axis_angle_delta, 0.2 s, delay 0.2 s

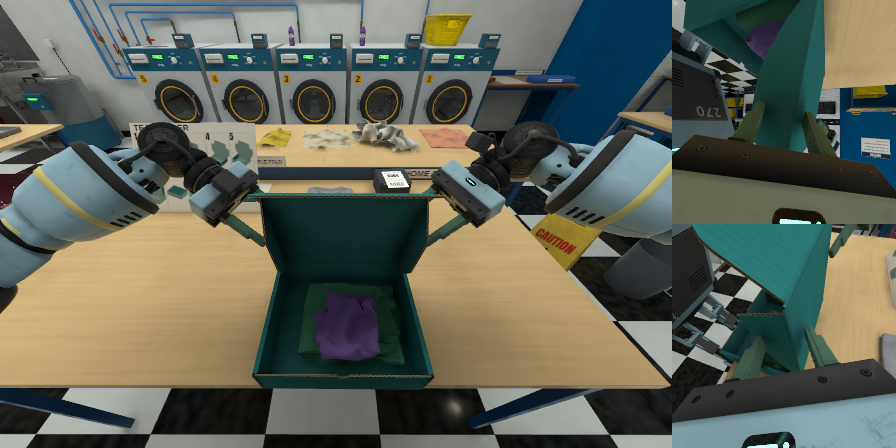R 485 -146 245, -29 79 -53, 88 44 16, 56. L 487 116 241, -32 -78 -54, 87 -47 16, 53. Base. Head 0 42. Camera 190 0 516, 74 0 -67, 0 -100 0

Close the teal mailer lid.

right position: -0.4 0.0 -0.1; rotation: 0.31 -0.95 0.00 1.6; gripper: 5.6
left position: -0.4 0.0 -0.3; rotation: 0.00 -0.95 -0.31 1.6; gripper: 5.3
base: 0.0 0.0 0.0
